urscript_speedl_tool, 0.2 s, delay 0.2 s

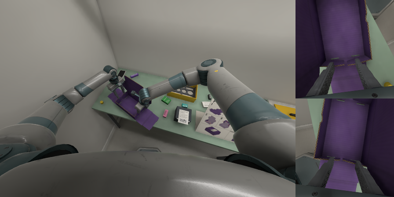R -53 728 364, -16 98 14, 61 -1 79, 60. L -238 724 502, 6 100 -5, -63 0 -78, 59. Base. Head 3 57. Camera 807, 0 84 54, 100 0 0

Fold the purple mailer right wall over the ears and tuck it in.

speedl(in_tool([-0.050, -0.003, -0.060, -0.05, -0.05, 0.56]), a=5) # right
rq_move(159) # right
speedl(in_tool([0.000, 0.000, 0.000, -0.01, -0.03, 0.00]), a=5) # left
rq_move(134) # left
set_base([0.000, 0.000, 0.00])
set_head([0.00, 0.00])
